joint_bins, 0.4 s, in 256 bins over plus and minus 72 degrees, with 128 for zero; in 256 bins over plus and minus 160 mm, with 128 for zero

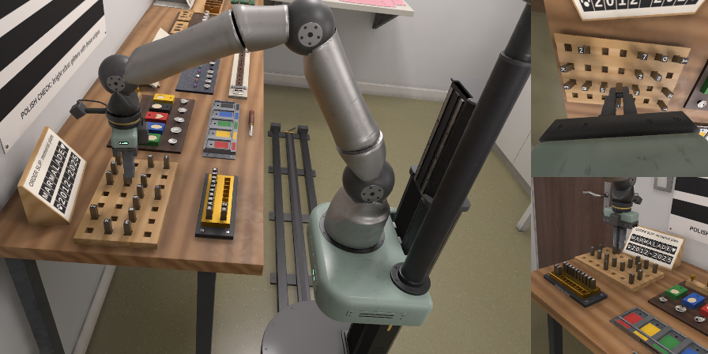R joints 2 26 4 91 -2 64 -8, 578 8 96, 0 0 -100, 18 -98 0, 11. Torso joints 418. Base. Camera 351 772 687, -8 -79 -60, -99 1 11

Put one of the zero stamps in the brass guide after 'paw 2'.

135 108 138 156 127 120 81 0 128 128 128 128
